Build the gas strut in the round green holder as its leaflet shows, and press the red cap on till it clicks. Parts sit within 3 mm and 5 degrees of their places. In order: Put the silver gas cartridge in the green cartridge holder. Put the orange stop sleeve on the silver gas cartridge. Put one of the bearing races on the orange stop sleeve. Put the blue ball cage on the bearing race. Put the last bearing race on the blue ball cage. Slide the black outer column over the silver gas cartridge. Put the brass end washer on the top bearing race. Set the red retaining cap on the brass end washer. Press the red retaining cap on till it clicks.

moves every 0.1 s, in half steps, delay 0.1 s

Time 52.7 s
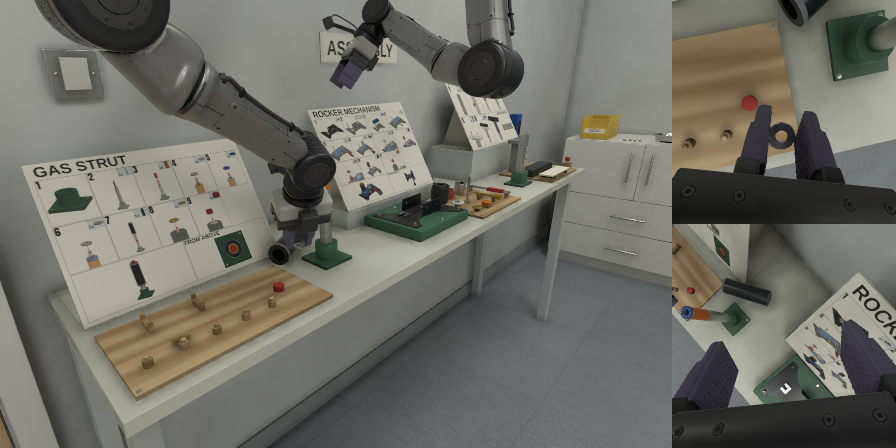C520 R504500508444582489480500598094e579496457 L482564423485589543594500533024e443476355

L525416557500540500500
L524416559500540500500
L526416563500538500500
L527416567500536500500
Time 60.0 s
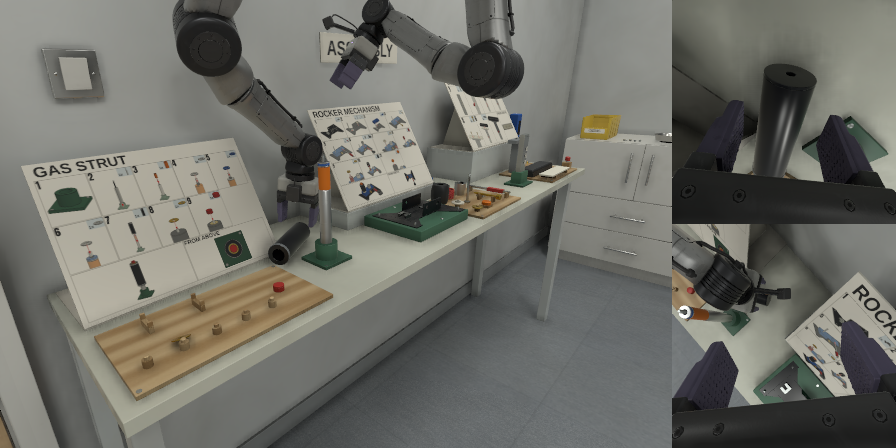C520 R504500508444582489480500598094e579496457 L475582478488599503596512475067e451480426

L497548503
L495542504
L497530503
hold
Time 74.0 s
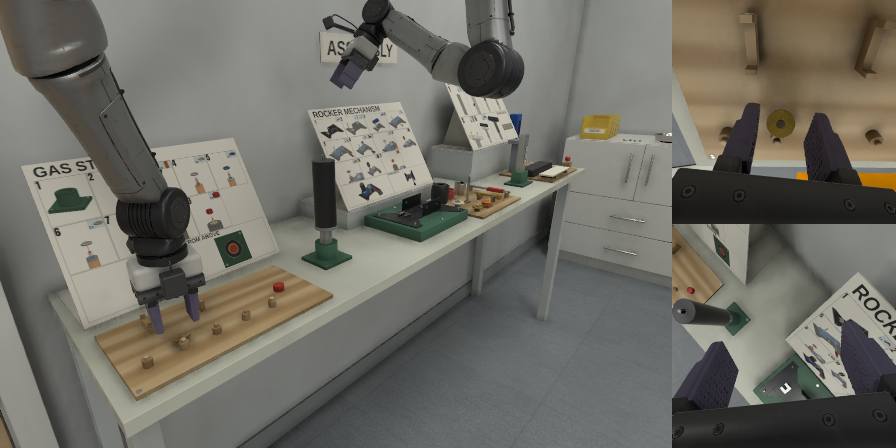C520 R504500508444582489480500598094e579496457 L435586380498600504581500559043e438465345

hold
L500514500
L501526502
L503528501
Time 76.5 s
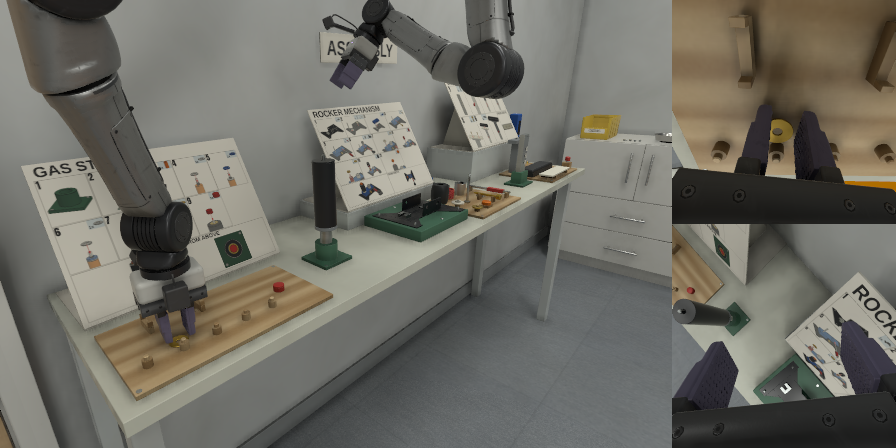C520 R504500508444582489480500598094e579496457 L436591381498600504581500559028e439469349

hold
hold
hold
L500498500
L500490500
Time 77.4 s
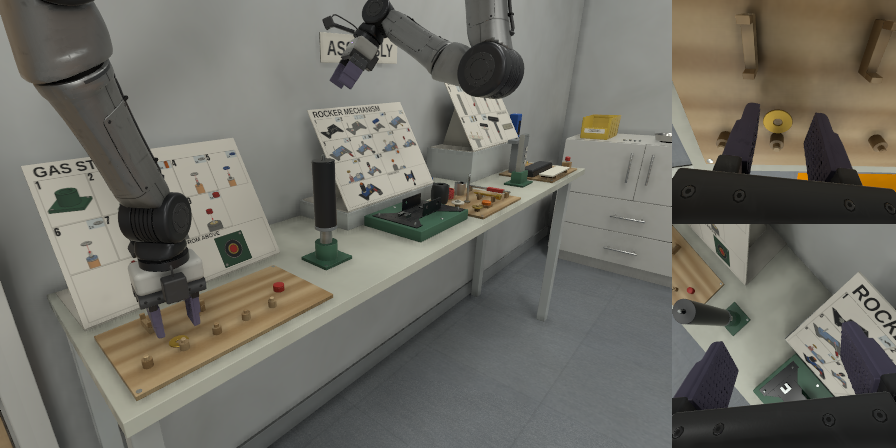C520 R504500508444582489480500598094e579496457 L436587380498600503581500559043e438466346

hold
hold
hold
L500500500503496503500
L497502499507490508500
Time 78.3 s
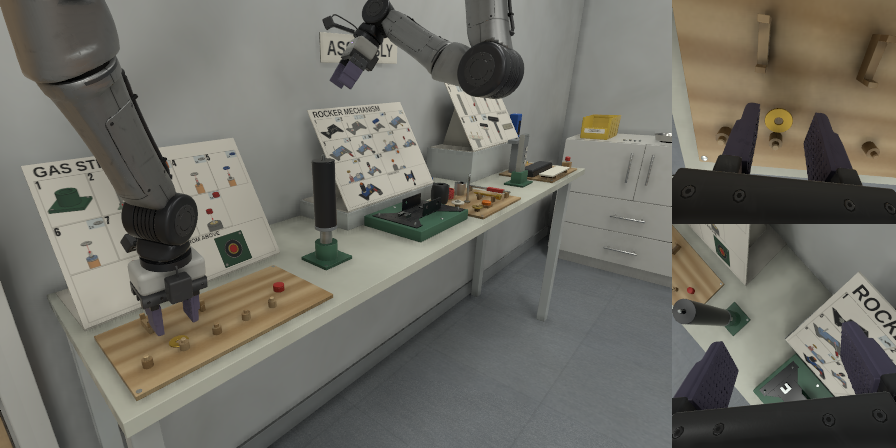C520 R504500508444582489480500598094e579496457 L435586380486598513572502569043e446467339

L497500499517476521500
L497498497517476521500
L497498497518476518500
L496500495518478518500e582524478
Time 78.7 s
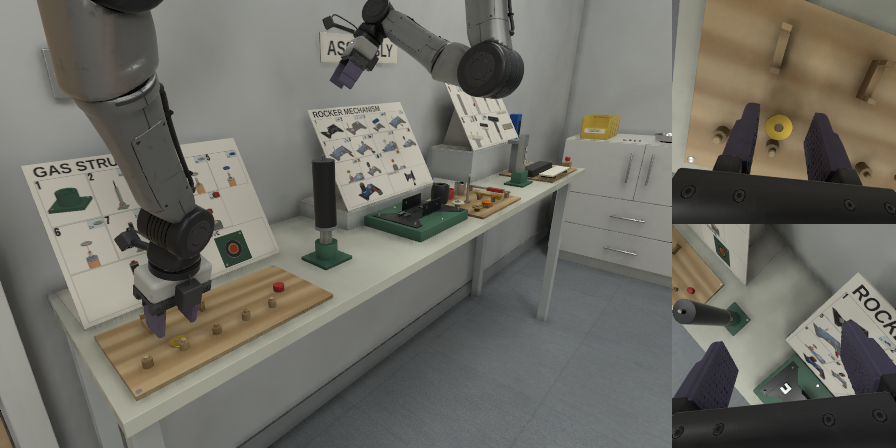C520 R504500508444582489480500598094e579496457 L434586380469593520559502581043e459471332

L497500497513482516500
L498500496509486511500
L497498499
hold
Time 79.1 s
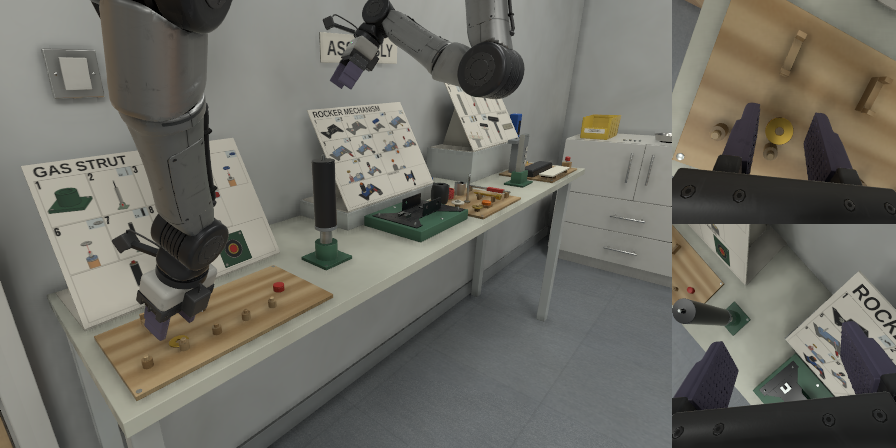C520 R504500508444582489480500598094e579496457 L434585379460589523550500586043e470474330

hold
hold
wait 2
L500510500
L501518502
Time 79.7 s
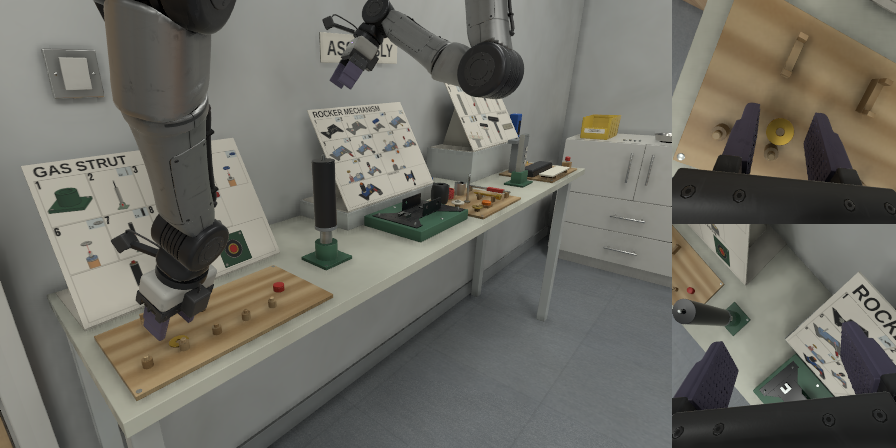C520 R504500508444582489480500598094e579496457 L433587379460588524550500586043e470475331

L501524502
L501522502
L502516499
L500510500
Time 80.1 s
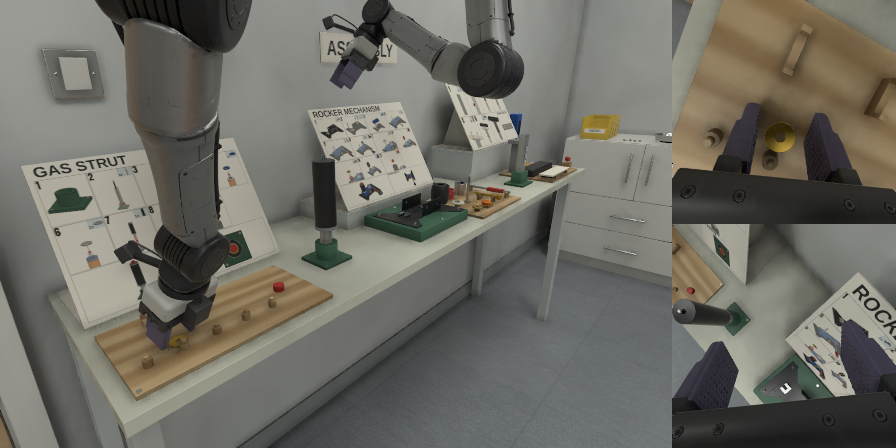C520 R504500508444582489480500598094e579496457 L434591379460588524550500586043e472478334

hold
hold
L500500500500500500481
hold
hold
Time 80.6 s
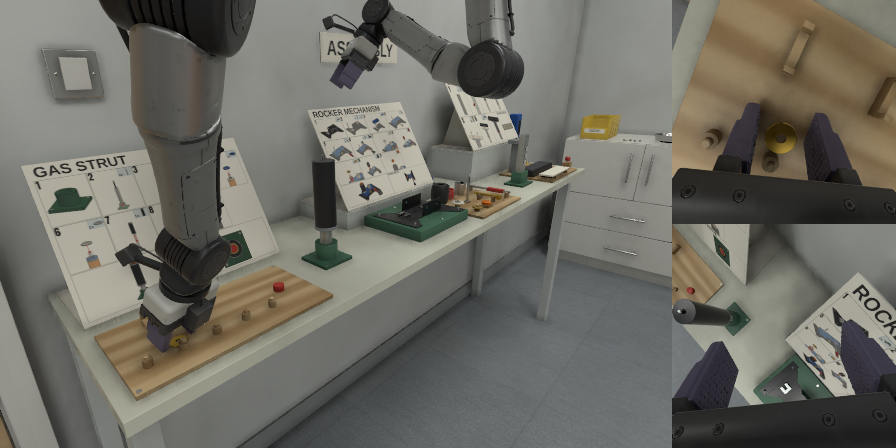C520 R504500508444582489480500598094e579496457 L434591379460589523550500586041e472478334

hold
hold
hold
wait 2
L503482507500502500500
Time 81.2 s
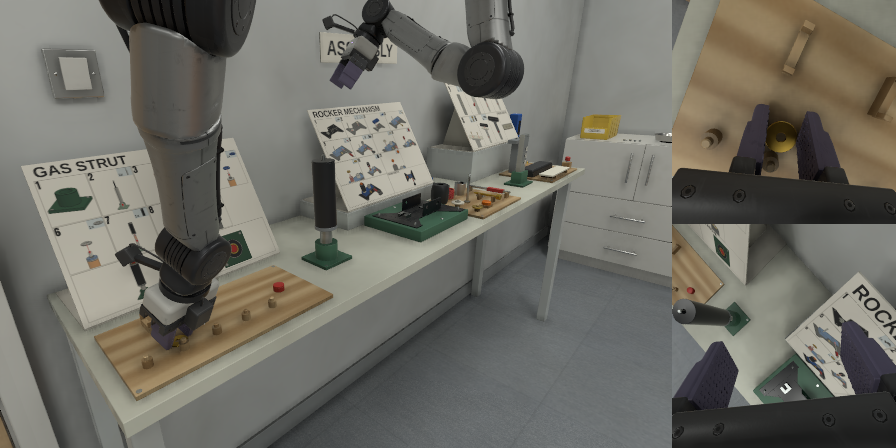C520 R504500508444582489480500598094e579496457 L434591379460589523550500586028e472478334

L511460517500506500500
L529440534500514500500
L546430550500522500500
L559428566500530500500
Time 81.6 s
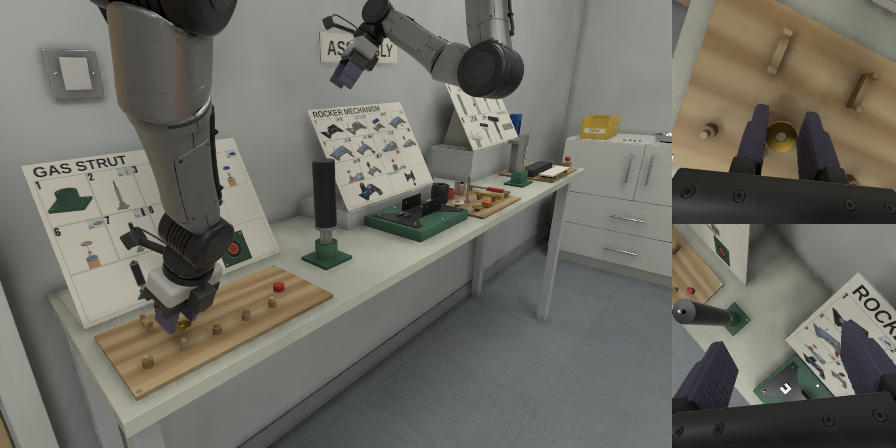C520 R504500508444582489480500598094e579496457 L439580386462589527558500582028e468472328

L562430572502534499500e476474484
L561434575502538499500e475480493
L562438572500540500500
L562440572500540500500
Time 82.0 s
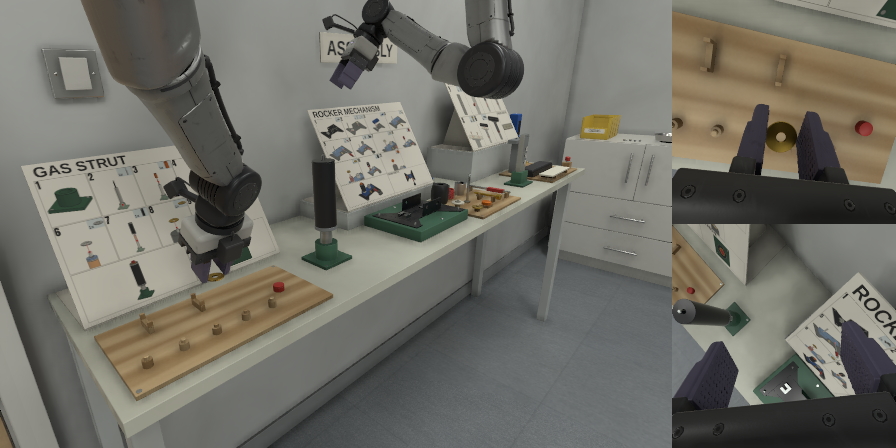C520 R504500508444582489480500598094e579496457 L452566400470589536577500564028e463467326

L558442569500540500500
L558446569502540499500
L558448567502540499500
L558448569500540500500
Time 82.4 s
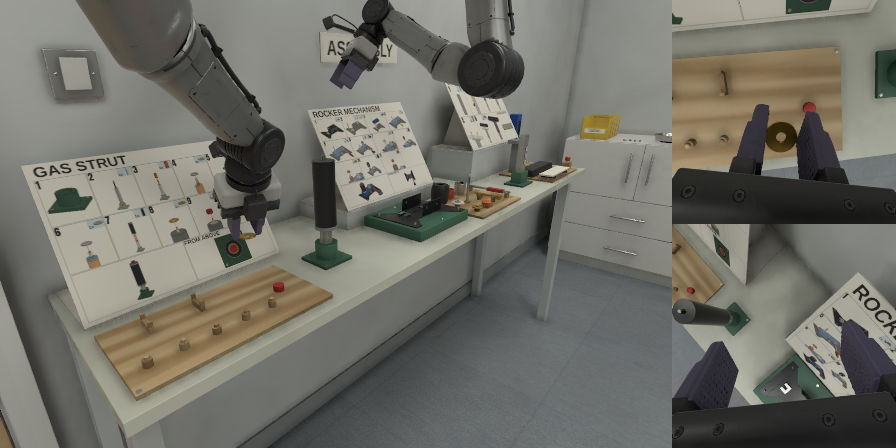C520 R504500508444582489480500598094e579496457 L464555414481588543592500540028e456467330

L560446568499540498500
L560446573499540498500
L562448574500538500500
L564446578502538499500e490534554
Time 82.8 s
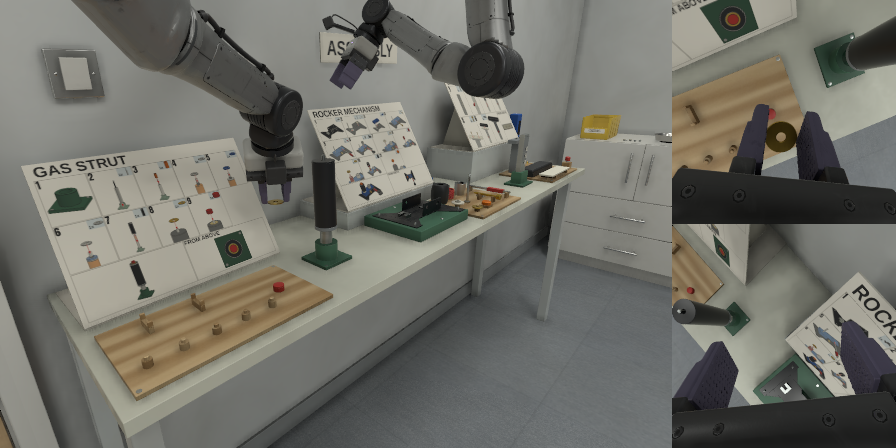C520 R504500508444582489480500598094e579496457 L475545427493589546599500516028e451471338

L565446579502536499500
L563450580500532500500
L561454581500528500500
L547468567499520498500
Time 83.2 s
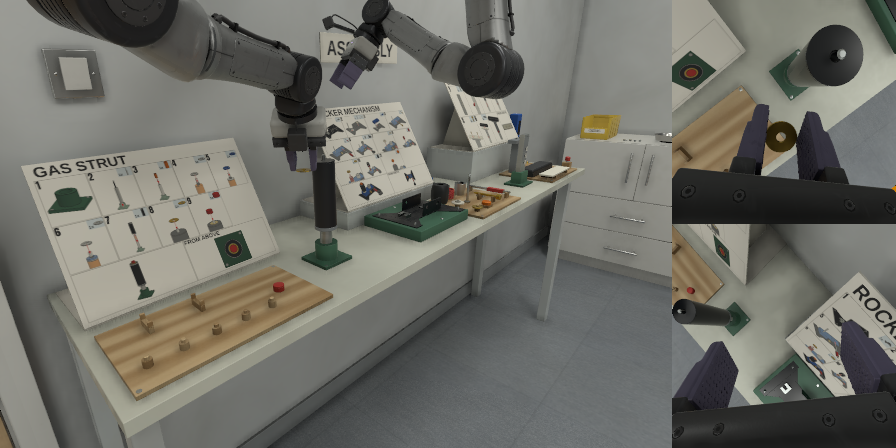C520 R504500508444582489480500598094e579496457 L490533445505588546599500489028e450479352

L529482551499512498500
L513494527500506500500e493510535
hold
hold
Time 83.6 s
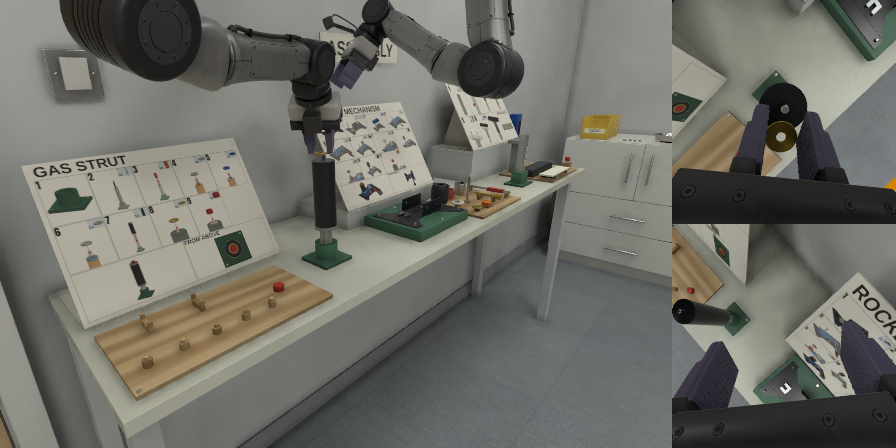C520 R504500508444582489480500598094e579496457 L494531452508588546599500483028e449482361

hold
hold
L502500514498502501500
L505500528498504501500e490508539
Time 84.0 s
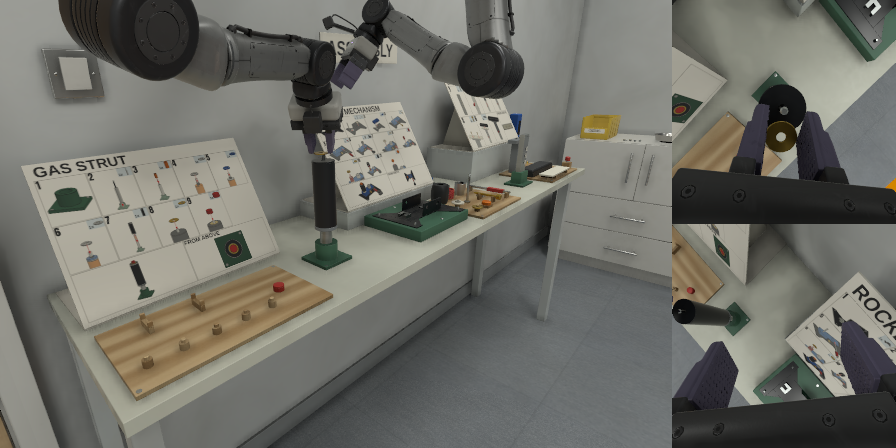C520 R504501508444582489480500598094e579496457 L494531453508589546599500483028e449482362

L507500532499504498500e481504544
L505500524499504498500e482500535
L502504510e490498519
L502508504
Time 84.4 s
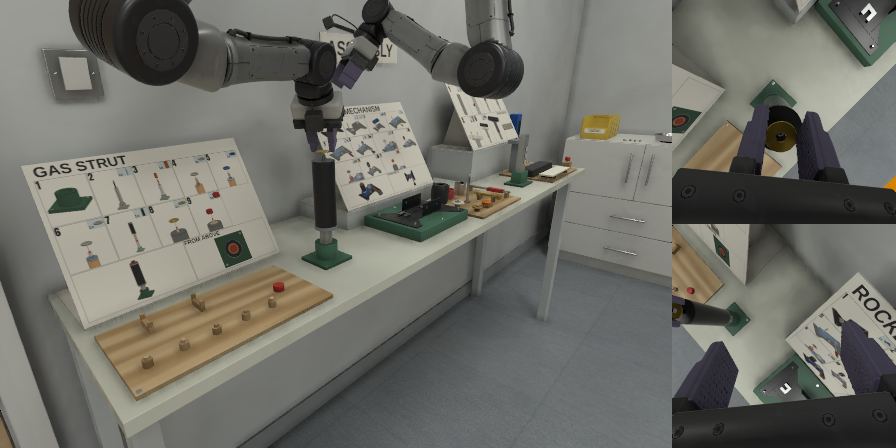C520 R504500508444582489480500598094e579496457 L495531458510589545598499480028e446483369

L500512500
L500512500
L500514500
L500514500
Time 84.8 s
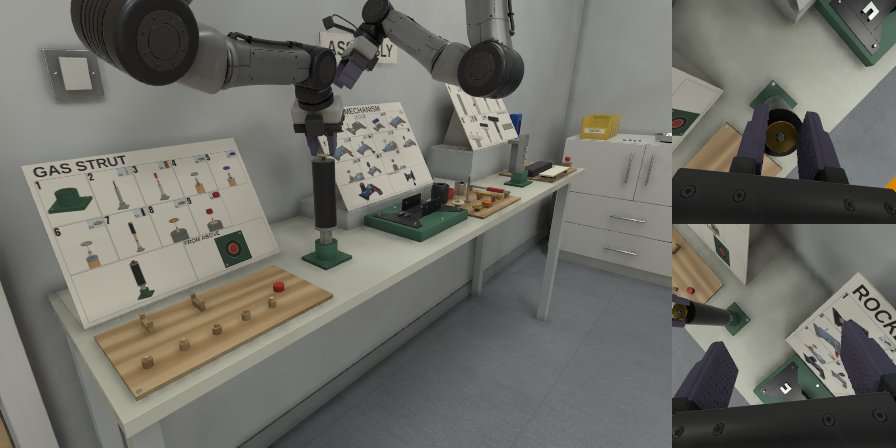C520 R504500508444582489480500598094e579496457 L495534458510589545598499480028e447483369

L500510500
L500506500
hold
hold
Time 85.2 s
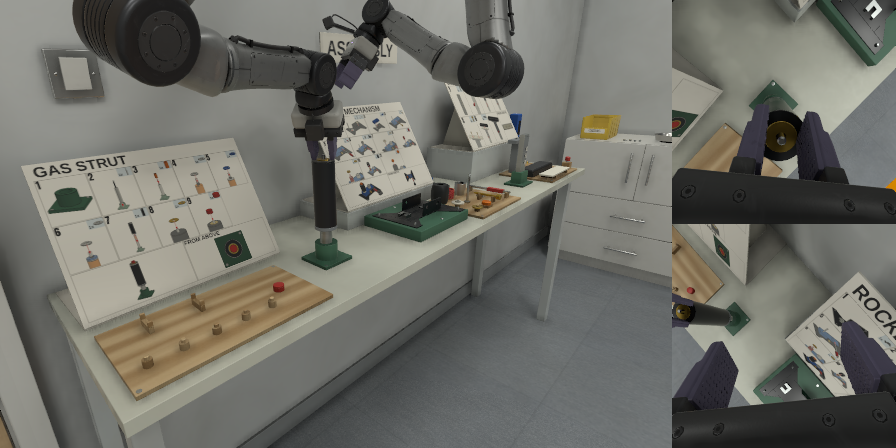C520 R504500508444582489480500598094e579496457 L495535458510589545598499480028e447483369

hold
hold
L500500500500500500514
hold
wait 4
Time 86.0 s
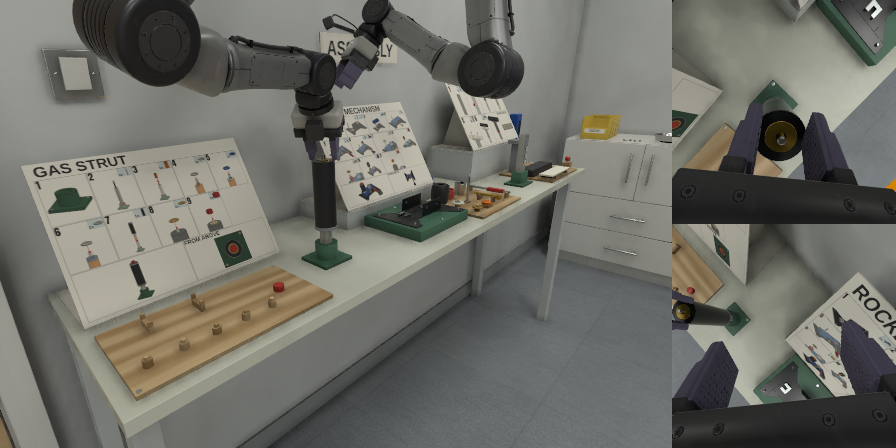C520 R504500508444582489480500598094e579496457 L495535458510589545598499480042e447483369

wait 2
L497500488
L491500467500498500500
L478510442500492500492
L466530421503486501500
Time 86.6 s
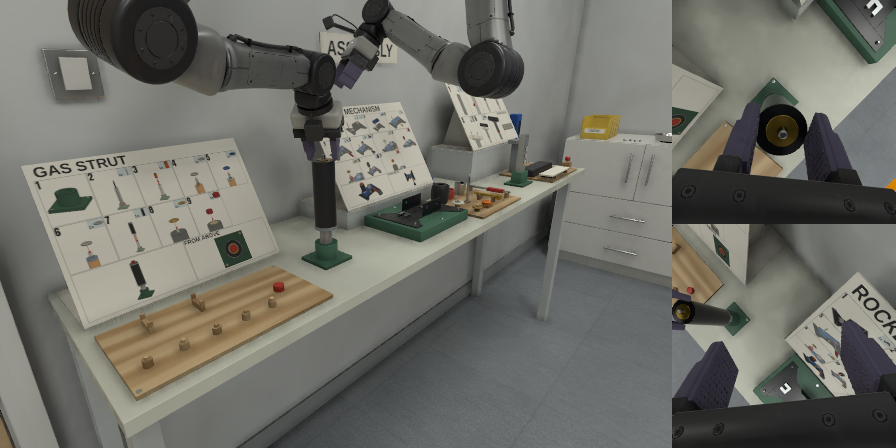C520 R504500508444582489480500598094e579496457 L493535454509589545598499481042e446481363

L458554413503482501500
L455570415504478500500
L453580426504476500500
L454586435504476500500e533492450
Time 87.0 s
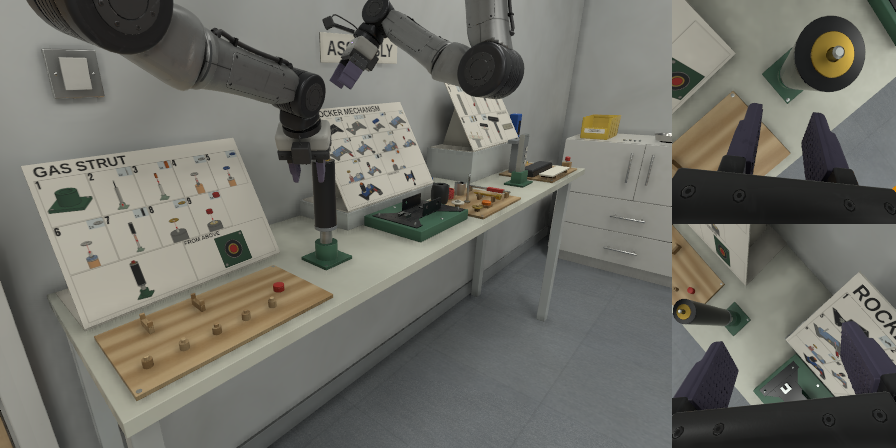C520 R504500508444582489480500598094e579496457 L484549435502588548600500497034e448475347

L455592443503476501500e541502462
L457594446503476501500
L459598452503478501500
L463602457504482500500
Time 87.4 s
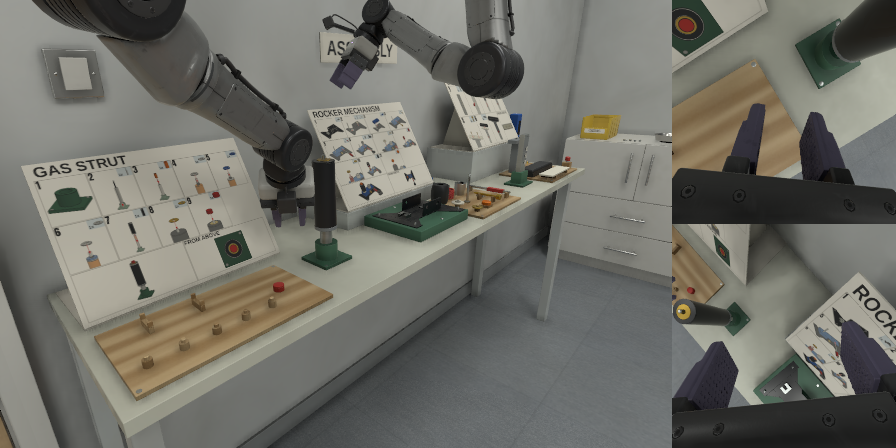C520 R504500508444582489480500598094e579496457 L474568424493586550599500514034e457477342

L472592468503486501500
L485572480
L493544494500496500500
L497520497
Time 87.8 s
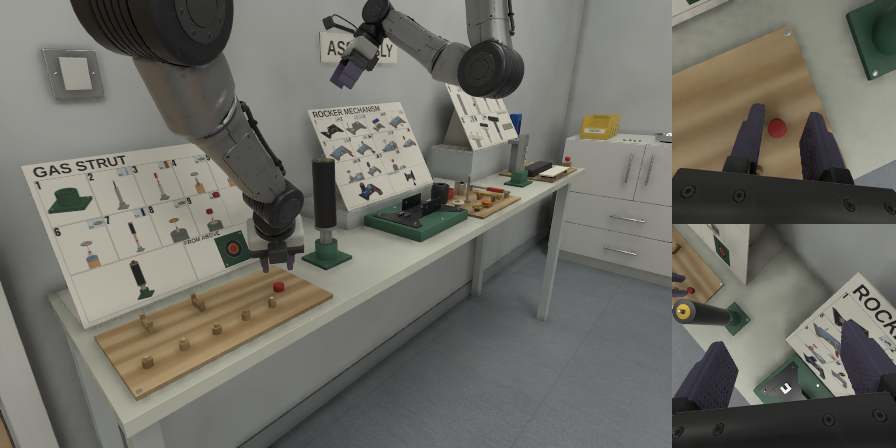C520 R504500508444582489480500598094e579496457 L471583420490586550598500520034e465482344

hold
hold
hold
hold
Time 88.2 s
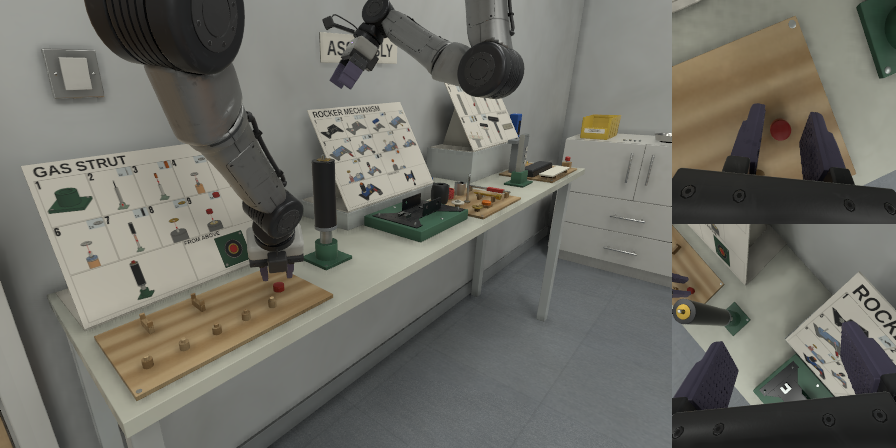C520 R504500508444582489480500598094e579496457 L470584419490586550598500521034e465482344

hold
L501512502
L499524503
L502526504
L500520500
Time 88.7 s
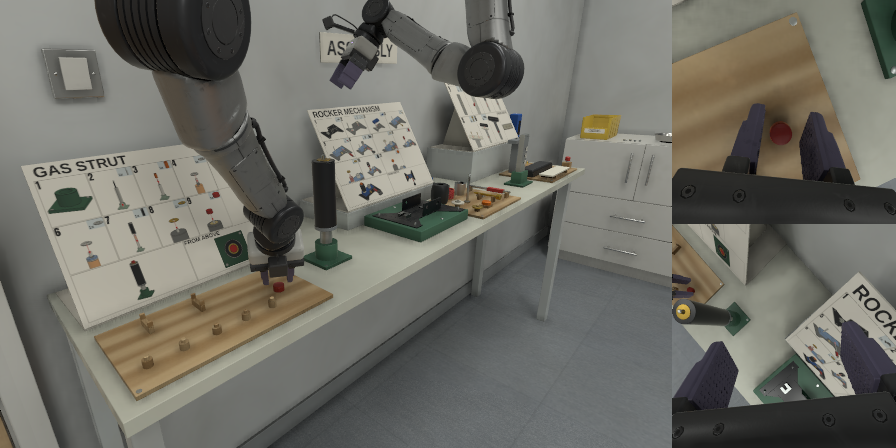C520 R504500508444582489480500598094e579496457 L470589420490586550598500521034e467484346

L500512500
hold
hold
L500500500500500500479
hold
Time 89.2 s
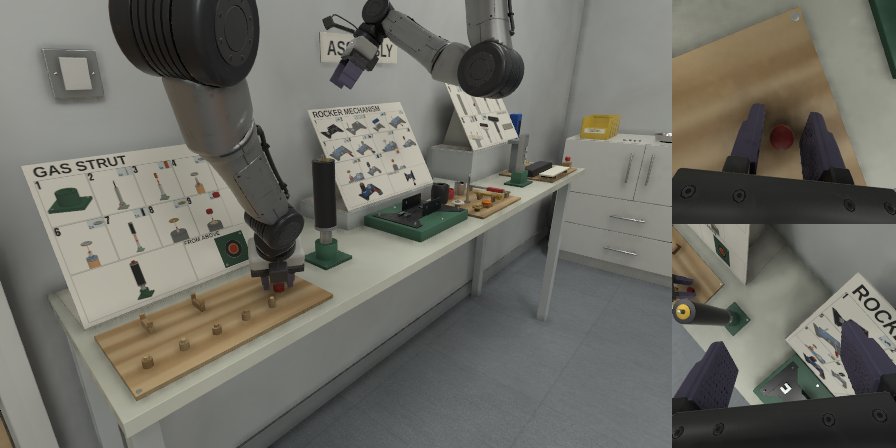C520 R504500508444582489480500598094e579496457 L470590420490586550598500521034e468485347

hold
hold
hold
hold
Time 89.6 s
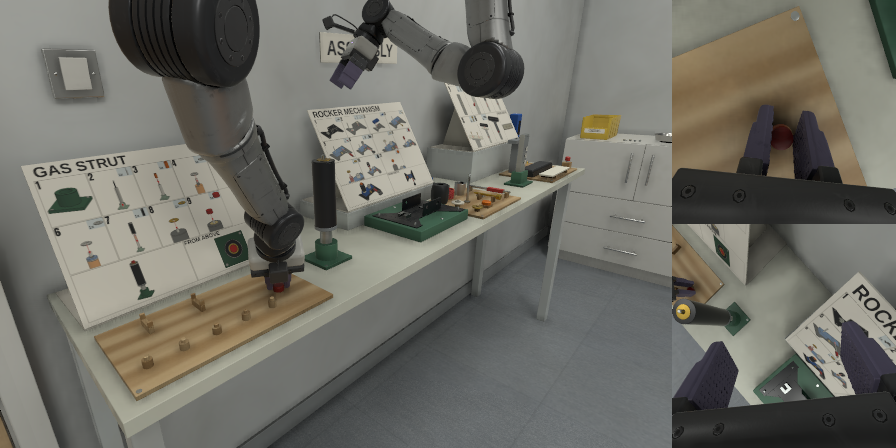C520 R504500508444582489480500598094e579496457 L470590420490586550598500521021e468485347

L500496500
L500480500
L501460502500502500500
L508434510500506500500
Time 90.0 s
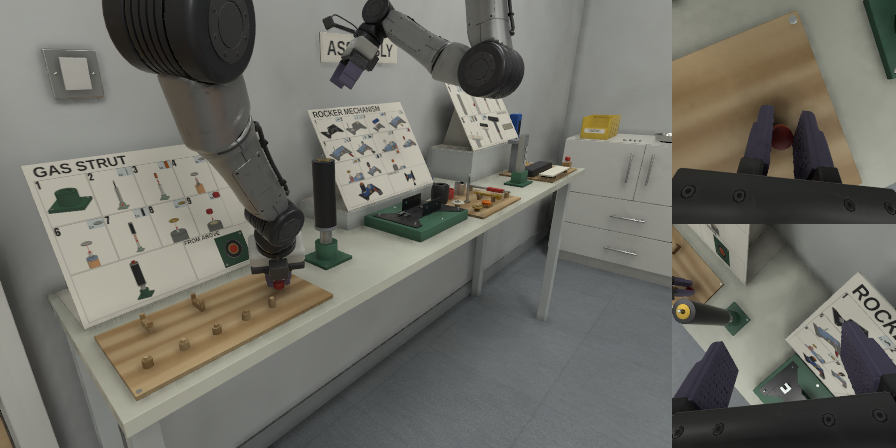C520 R504500508444582489480500598094e579496457 L471584420490586550598500520021e465483345

L516414519500510500500
L523404530500514500500e451466481
L529404534500518500500
L534404540500520500500
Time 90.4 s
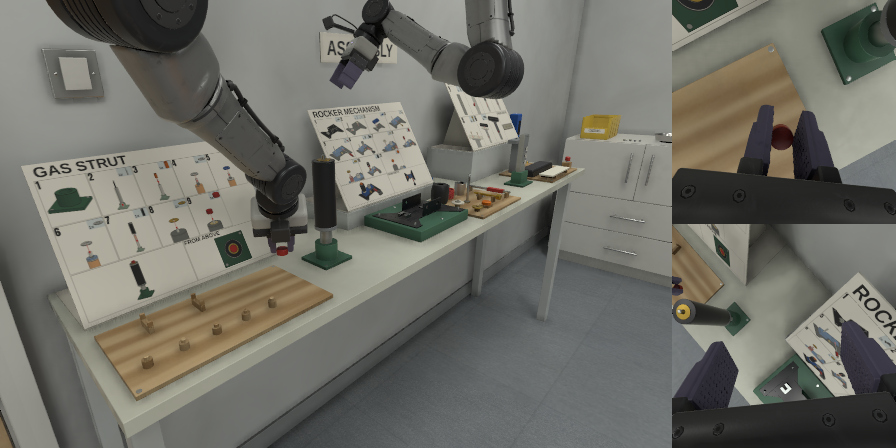C520 R504501508444582489480500598094e579496457 L475567425494586551599500511021e456476342

L536408546502520499500
L537410550502520499500
L540414551500520500500
L540416555500518500500
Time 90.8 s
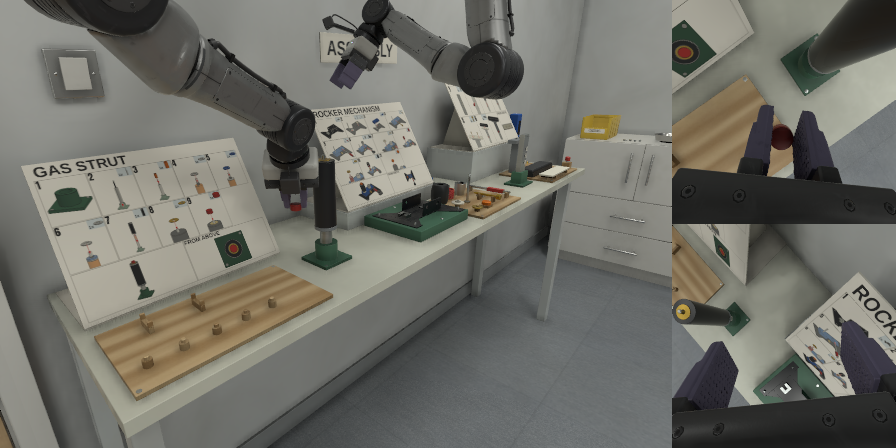C520 R504500508444582489480500598094e579496457 L484546436502586551600500495021e448474345

L541418559500518500500
L541424563500516500500
L539434564500512500500
L532456556500508500500e506526552
